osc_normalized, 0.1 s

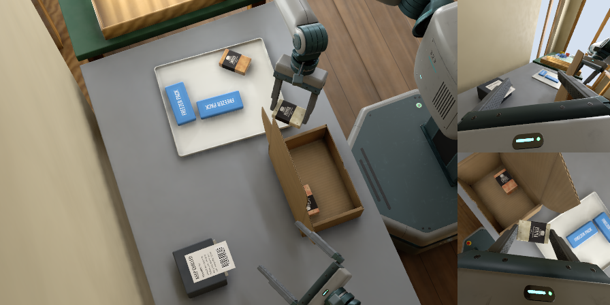R 504 -99 127, 27 26 -93, 70 -72 0, 84. L 676 262 230, 39 -91 -14, -84 -41 36, 128. Base. Camera 856 575 1850, -8 -34 -94, -94 35 -4

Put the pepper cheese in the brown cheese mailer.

[-0.008, 0.126, -0.001, -0.004, 0.005, -0.101, -0.12, 0.001, 0.002, -0.001, 0.000, 0.000, 0.000, -1.00, 0.000, 0.000, 0.000]
